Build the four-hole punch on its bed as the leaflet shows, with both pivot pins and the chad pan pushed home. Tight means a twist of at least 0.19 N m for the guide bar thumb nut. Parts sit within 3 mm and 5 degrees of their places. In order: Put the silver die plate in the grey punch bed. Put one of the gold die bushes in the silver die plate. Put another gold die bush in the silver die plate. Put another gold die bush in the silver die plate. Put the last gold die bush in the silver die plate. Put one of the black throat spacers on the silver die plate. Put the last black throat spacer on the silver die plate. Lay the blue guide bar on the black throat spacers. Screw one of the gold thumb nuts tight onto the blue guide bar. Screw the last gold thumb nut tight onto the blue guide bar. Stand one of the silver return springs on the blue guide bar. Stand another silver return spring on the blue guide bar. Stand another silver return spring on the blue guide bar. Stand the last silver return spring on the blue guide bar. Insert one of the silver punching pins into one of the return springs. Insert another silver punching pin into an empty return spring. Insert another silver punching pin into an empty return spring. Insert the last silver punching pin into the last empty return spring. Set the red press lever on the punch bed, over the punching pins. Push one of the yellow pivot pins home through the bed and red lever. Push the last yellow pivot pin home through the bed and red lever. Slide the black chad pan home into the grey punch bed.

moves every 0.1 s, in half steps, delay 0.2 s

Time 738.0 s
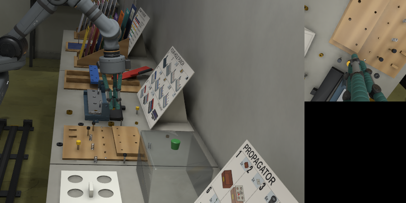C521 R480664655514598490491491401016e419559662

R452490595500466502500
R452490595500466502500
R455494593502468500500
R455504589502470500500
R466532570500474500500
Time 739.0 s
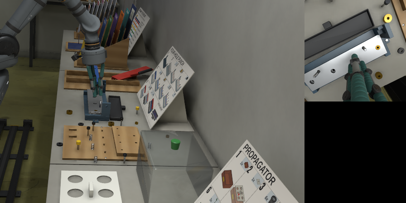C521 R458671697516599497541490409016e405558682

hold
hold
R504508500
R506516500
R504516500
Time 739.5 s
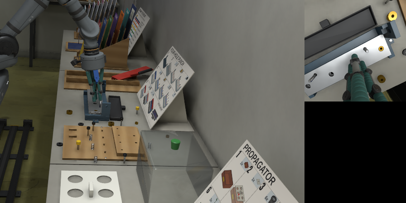C521 R458675697517599498541491409016e407559683

R502510500
R500504500
hold
hold
R498502500
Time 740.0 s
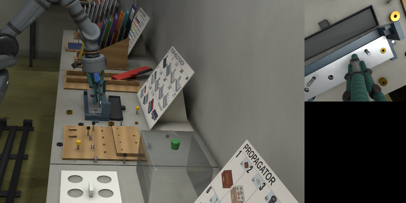C521 R459677697517599498541491409016e409561683

hold
R496502500
R494502500
R496502500
R500500500
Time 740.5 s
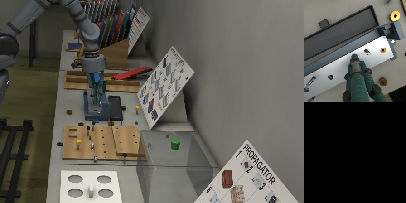C521 R458677697517599498541491409016e408560683

R500500500
R500502500
hold
hold
hold
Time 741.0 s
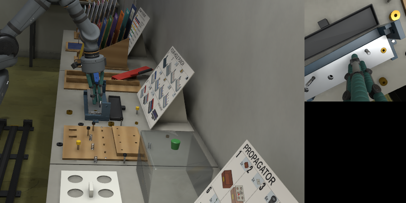C521 R458678697517599498541491409016e409561683

R500500500500500500510
R500500500500500500508
hold
hold
hold
hold
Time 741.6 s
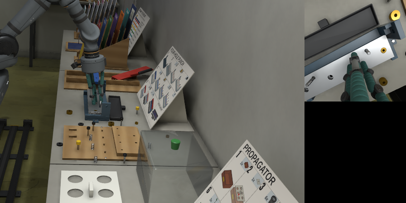C521 R458678697517599498541491409024e409561683

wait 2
R502474500
R504446496
R521434488500498502500e486482479
R546438476500494506500e512492473
R569472463501490510503
R584508454501486510503
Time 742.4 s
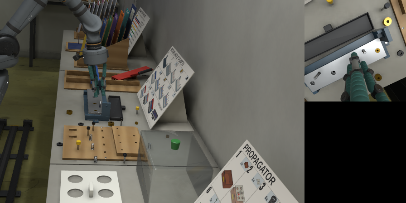C521 R463665695515599498543491410024e407557679

R590526451499484510500
R590526451499486508500
R588526453501486508500
R588528453501486508500
R588530453501486508500
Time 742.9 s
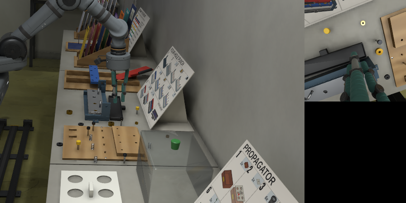C521 R484669683506600499554495416027e426565672

R582532456502488506500
R557538468502492504500
R529540484502494500500
R512526497
R504508500500500498500
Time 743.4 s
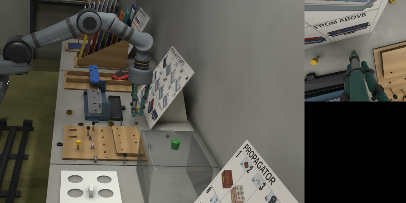C521 R503678672498600499563501422027e449583663

hold
hold
R502514502
R502528504
R502530502
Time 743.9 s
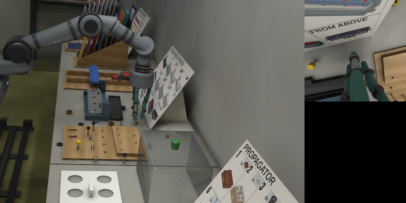C521 R504681672499600500563500423027e450587662

R500524500
R500512500
hold
hold
R500500500500500498481
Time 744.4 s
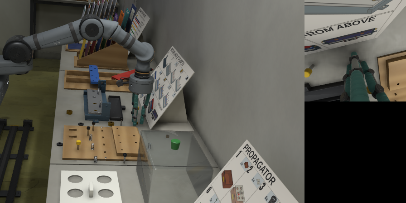C521 R505687673499600500563500423027e452589663

hold
hold
hold
hold
hold
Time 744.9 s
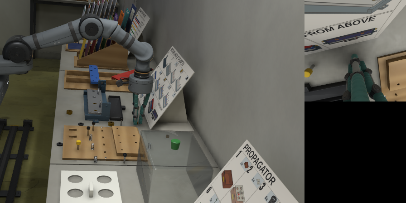C521 R505687673500600500563500423013e451589663

hold
hold
hold
hold
R489476507
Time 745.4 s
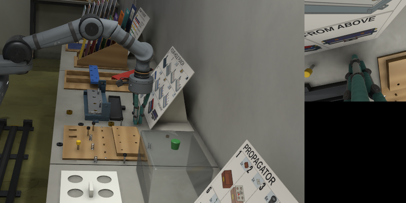C521 R505687673500600500563500423012e451589663

R476456520
R450460544
R429478563498500502500
R420486570
R418488570
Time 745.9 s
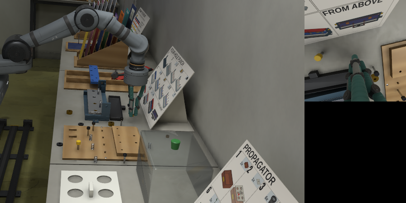C521 R495679681500600500563500423012e443579669

R418488570e442472552
R418488570
R418488572
R418490570
R418490570
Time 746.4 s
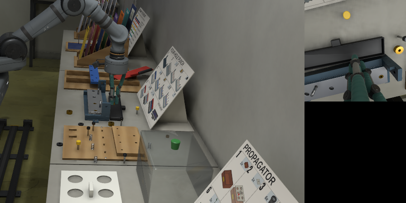C521 R472676701501600499563499423012e426569682

R422490568500498502500
R438498553
R457508537
R480508519
hold
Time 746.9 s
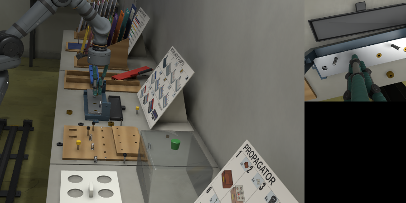C521 R454675716500600499564499423012e413566691

R500500500
hold
hold
hold
R500510500500502500492
R500518500
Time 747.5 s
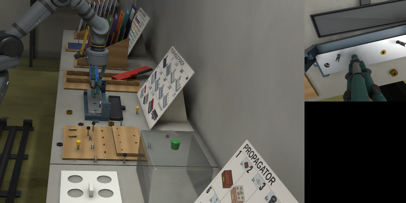C521 R453675717500600499564500423012e413566692

R500516500
R500510500
hold
hold
hold
